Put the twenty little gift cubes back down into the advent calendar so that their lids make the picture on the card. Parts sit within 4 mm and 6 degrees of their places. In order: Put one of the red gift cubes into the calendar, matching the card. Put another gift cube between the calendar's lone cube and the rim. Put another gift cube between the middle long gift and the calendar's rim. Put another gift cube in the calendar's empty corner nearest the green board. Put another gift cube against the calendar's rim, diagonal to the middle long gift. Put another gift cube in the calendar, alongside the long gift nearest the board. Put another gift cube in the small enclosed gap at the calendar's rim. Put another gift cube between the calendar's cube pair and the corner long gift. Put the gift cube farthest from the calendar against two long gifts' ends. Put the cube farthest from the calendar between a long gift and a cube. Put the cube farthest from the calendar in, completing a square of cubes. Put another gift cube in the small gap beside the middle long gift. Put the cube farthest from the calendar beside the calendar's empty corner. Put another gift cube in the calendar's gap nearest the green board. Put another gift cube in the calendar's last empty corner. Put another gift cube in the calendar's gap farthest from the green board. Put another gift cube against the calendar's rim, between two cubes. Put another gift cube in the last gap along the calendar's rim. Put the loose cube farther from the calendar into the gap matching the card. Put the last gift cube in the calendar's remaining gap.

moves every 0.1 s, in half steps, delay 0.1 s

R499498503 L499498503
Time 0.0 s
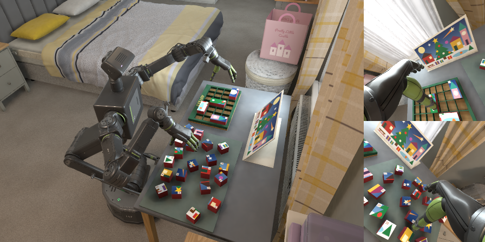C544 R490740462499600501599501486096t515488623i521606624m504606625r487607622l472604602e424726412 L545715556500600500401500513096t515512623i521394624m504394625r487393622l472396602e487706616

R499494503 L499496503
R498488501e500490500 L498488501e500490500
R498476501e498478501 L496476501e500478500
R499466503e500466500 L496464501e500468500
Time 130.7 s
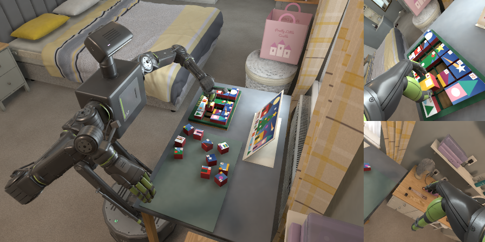C544 R454687370500600500593500463096t515488623i521606624m504606625r487607622l472604602e369680369 L530764567489599496463492407041t515481624i524426625m506426625r490457556l478459551e484702607

hold
L498498501
L498500501
L496512500499500498500
L494526500499498496500e498502501
L494530500e500502500
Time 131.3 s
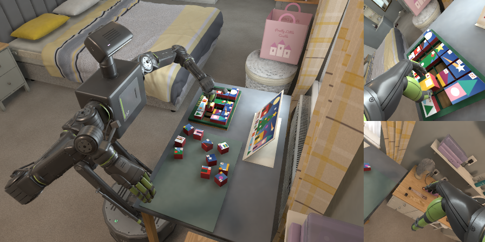C544 R454687370500600500593500463096t515488623i521606624m504606625r487607622l472604602e369680369 L530765566489599496463492407041t515481624i524426625m506426625r490457556l478459551e484702607

L498526501
L501520502
L503514503
L505510502
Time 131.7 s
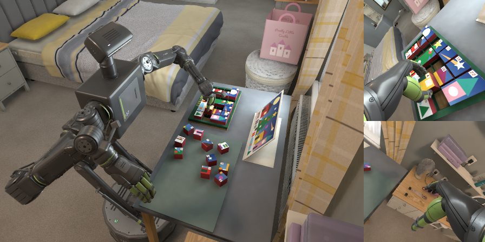C544 R454687370500600500593500463096t515488623i521606624m504606625r487607622l472604602e369680369 L530771567490599495464492407041t515481624i524426625m506426625r490457556l478459551e484703607

L505508502501500497500
L498506501503500492500
L493506498506500487500
L490504497507500484500
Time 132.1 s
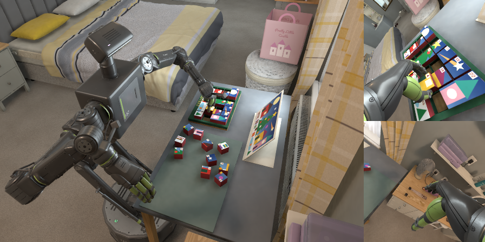C544 R454687370500600500593500463096t515488623i521606624m504606625r487607622l472604602e369680369 L530773567493600496464494407041t515482624i524426625m506426625r490457556l478459551e484705606

L490504496507500484500
hold
hold
hold
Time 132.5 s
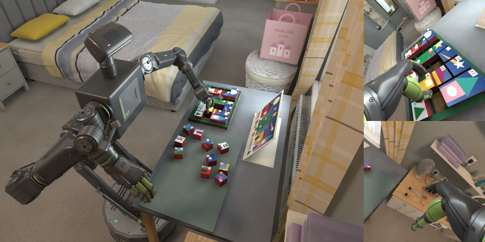C544 R454687370500600500593500463096t515488623i521606624m504606625r487607622l472604602e369680369 L529774566502600500463501407041t515482624i524426625m506426625r490457556l478459551e483706606

L498506501
L498514501
L498514501
L500508500t501489498i499505499m500505499
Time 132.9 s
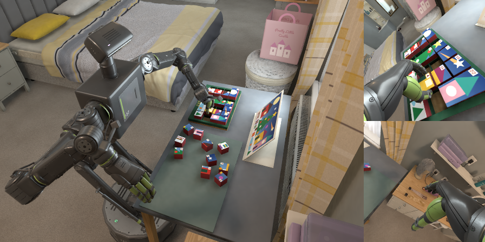C544 R454687370500600500593500463096t515488623i521606624m504606625r487607622l472604602e369680369 L529776566502600500463501407041t515482624i524426625m506426625r490457556l478459551e483707606

Lt500496500i500502500m500502500
Lt500501500i500499500m500499500
L499500503t500503500i500497500m500497500
Lt500503500i500497500m500497500
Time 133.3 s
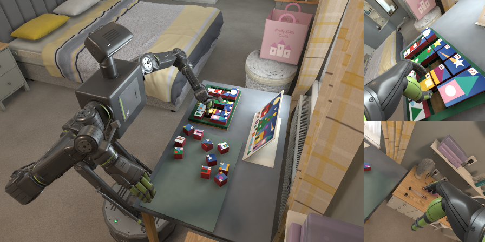C544 R454687370500600500593500463096t515488623i521606624m504606625r487607622l472604602e369680369 L529777566502600500463501407044t515483624i524425625m506425625r490457556l478459551e483707606

hold
L500494500t500504500i500495500m500495500r500502502l500501501
L500472500r500501503l500501503
L499450498500502500500r500500505l501503504
